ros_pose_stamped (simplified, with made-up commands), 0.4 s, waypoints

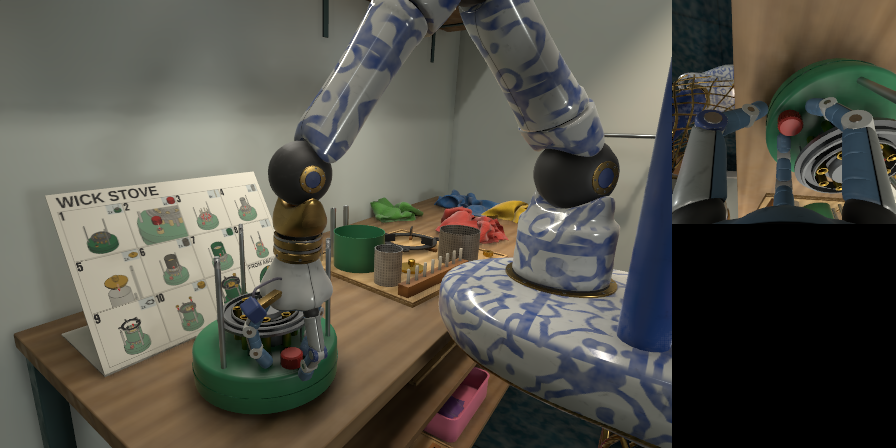R 300 365 78, 7 -1 -100, 95 -30 7, 48, tips 0 -29 146, 31 19 148, -26 15 146. Base. Camera -52 717 394, 61 -76 -25, -78 -63 1
pose: {position: {x: 0.3005, y: 0.3646, z: 0.0783}, orientation: {x: 0.806, y: 0.590, z: 0.026, w: 0.028}}
gripper: {position: 0.0477}
thumb: {thumb_x: 0.0000, thumb_y: -0.0294, thumb_z: 0.1460}
index: {index_x: 0.0308, index_y: 0.0189, index_z: 0.1477}
middle: {middle_x: -0.0261, middle_y: 0.0147, middle_z: 0.1465}
base: {forward: 0.0000, left: 0.0000, turn_left: 0.000}

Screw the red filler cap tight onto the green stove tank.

pose: {position: {x: 0.3018, y: 0.3612, z: 0.0778}, orientation: {x: 0.772, y: 0.632, z: 0.047, w: 0.048}}
gripper: {position: 0.0437}
index: {index_x: 0.0258, index_y: 0.0149, index_z: 0.1467}
middle: {middle_x: -0.0259, middle_y: 0.0146, middle_z: 0.1464}
base: {forward: -0.0001, left: 0.0000, turn_left: 0.001}
